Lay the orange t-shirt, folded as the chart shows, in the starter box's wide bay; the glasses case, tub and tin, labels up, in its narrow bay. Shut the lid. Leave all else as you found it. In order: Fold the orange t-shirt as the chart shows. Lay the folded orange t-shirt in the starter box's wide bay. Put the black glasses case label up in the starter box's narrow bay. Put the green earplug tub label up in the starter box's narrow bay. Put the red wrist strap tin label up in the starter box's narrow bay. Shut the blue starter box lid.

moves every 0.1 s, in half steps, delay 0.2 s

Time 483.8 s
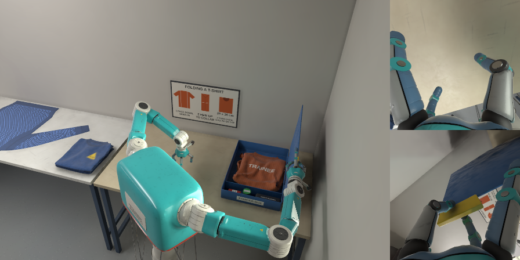C535 R625765555531500595407518530014t500491621i600500605m500519623r400500605e578762438 L478829634501598520600500492088t500553623i596500608m500452623r404500608e418748654

Rt500494503
hold
hold
R494496498500500497500
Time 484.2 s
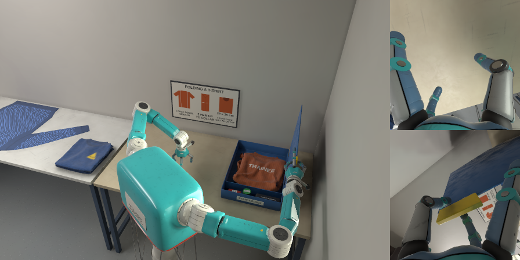C535 R625765555531500595406519530024t500481622i600500605m500519623r400500605e578762438 L478829634502598520600500492088t500553623i596500608m500452623r404500608e418748654

R487496500498500496500
R478496503498500493500
R469496504497498490500
R461498508497498488500t500501500
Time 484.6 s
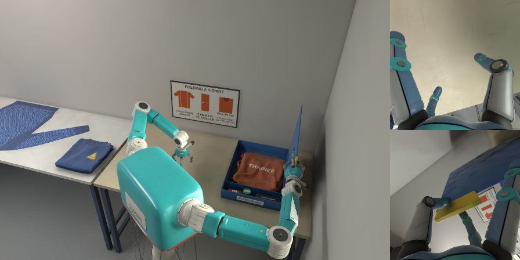C535 R622765555531501595407522530024t500481623i600500605m500519623r400500605e577764437 L478829634502598520600500492088t500553623i596500608m500452623r404500608e418748654

R453498512495498486500
R451500516494498485500e497530500
R452500514494498485500
R452504514494496485500
